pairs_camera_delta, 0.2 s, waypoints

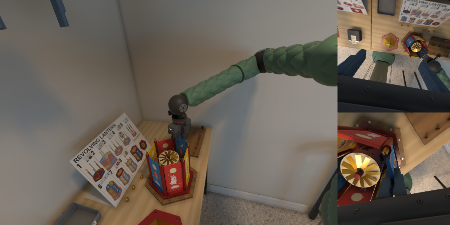R 61 148 775, 9 87 48, 74 -38 56, 5. L -269 -183 311, 10 87 48, 39 -48 79, 110. Base. Camera 710, -9 -87 -48

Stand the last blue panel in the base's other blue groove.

R: position x=+0 y=+4 z=+3 rotation rx=+0.0 ry=+0.4 rz=+0.2 grip=-5 | L: position x=+0 y=+0 z=+0 rotation rx=-0.1 ry=+0.0 rz=+0.0 | base forward=+0 left=+0 turn_left=+0.0
